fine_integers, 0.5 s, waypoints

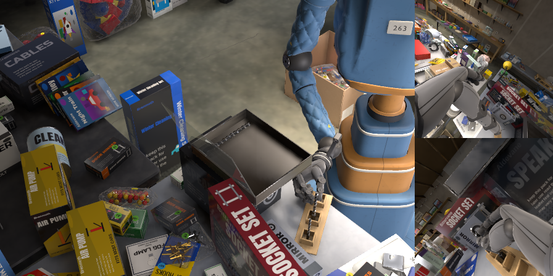R 453 -275 104, 98 20 -3, 20 -98 7, 5, tips 17 34 123, 24 56 125, 6 54 125, -14 43 57. L 580 81 520, -6 -86 -50, -99 -2 16, 96, tips 17 13 122, 29 -106 124, 6 -107 125, -18 -107 121. Camera 1415 -426 1311, -70 -10 -71, -8 100 -6
45289,-27545,10359,-21667,-2935,-21261,482,1726,3379,12347,2427,5579,12500,560,5442,12472,-1355,4277,5673,58045,8078,52039,16411,-14615,7685,9600,1683,1261,12196,2906,-10594,12350,560,-10686,12460,-1799,-10704,12098

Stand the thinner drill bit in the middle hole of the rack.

45283,-27559,10318,-21657,-2947,-21280,868,1735,3237,12360,2432,5840,12491,560,5601,12476,-1346,4286,5676,58020,8084,52062,16411,-14624,7696,9600,1683,1261,12197,2905,-10594,12350,560,-10685,12460,-1800,-10704,12098
